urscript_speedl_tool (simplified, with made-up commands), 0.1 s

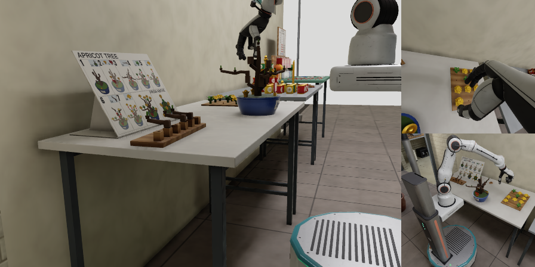R 239 -56 1738, -5 99 -12, -57 7 82, 71, tips 21 21 177, 33 112 178, 9 113 178, -14 57 94, -30 55 85. Base. Camera 945, 0 19 98, 100 2 0

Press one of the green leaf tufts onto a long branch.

speedl(in_tool([-0.152, 0.149, 0.105, -0.11, 0.04, 0.74]), a=5)
rq_move(123)
set_thumb([0.000, 0.000, 0.000])
set_index([0.000, 0.000, 0.000])
set_middle([0.000, 0.000, 0.000])
set_ring([0.000, 0.000, 0.000])
set_little([0.000, 0.000, 0.000])
set_base([0.000, 0.000, 0.00])
